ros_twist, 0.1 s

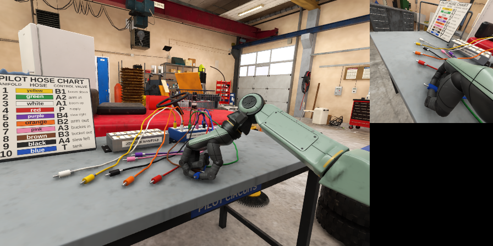R 461 69 849, -13 36 -92, 94 33 -1, 2, tips 21 39 128, 25 66 130, 8 54 76, -14 51 68. Camera 133 435 1100, 71 -68 -18, -69 -73 4

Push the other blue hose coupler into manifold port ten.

twist: {linear: {x: -0.027, y: -0.010, z: 0.116}, angular: {x: 0.00, y: 0.00, z: 0.00}}
gripper: {position: 0.000}
thumb: {thumb_x: 0.009, thumb_y: -0.026, thumb_z: 0.022}
index: {index_x: -0.002, index_y: 0.029, index_z: 0.018}
middle: {middle_x: 0.000, middle_y: 0.000, middle_z: 0.000}
ring: {ring_x: 0.000, ring_y: 0.010, ring_z: -0.008}
